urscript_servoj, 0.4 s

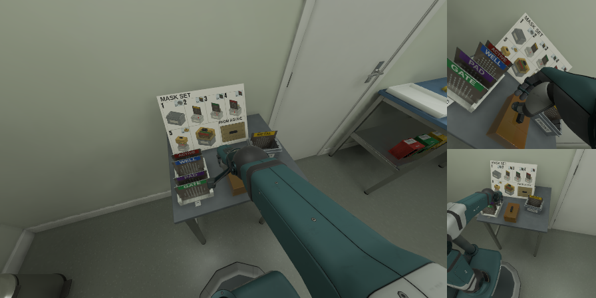R joints -88 4 113 22 0, 66 522 173, 0 8 -100, 4 100 8, 14, tips 15 33 124, 23 62 125, 7 62 125. Torso joints 529. Base. Head 71 50. Camera -34 246 626, 21 61 -77, 95 -33 0
servoj([-1.5327, 0.0645, 1.9724, 0.3828, -0.0032])
rq_move(218)
set_thumb([0.015, 0.033, 0.124])
set_index([0.023, 0.062, 0.125])
set_middle([0.007, 0.062, 0.125])
set_torso([0.529])
set_base([0.000, 0.000, 0.0000])
set_head([1.2376, 0.8723])

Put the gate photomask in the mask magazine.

servoj([-1.5337, 0.0645, 1.9721, 0.3828, -0.0026])
rq_move(217)
set_base([-0.067, 0.000, -0.0012])
